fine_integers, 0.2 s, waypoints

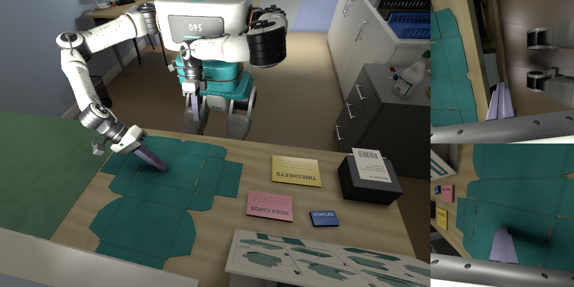R 526 -14 758, -3 63 -78, 6 -78 -63, 0. L 277 16 775, 21 2 -98, -97 -9 -21, 0. Base. Camera 859 323 1335, -62 -25 -74, -31 95 -6
52591,-1379,75779,-24605,-927,111,0,27659,1592,77453,-22006,20080,-2129,0,0,0,0

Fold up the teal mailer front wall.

45475,-2057,74803,-24738,-1023,410,0,27733,1614,77427,-22007,20079,-2119,0,-21,-4,-2
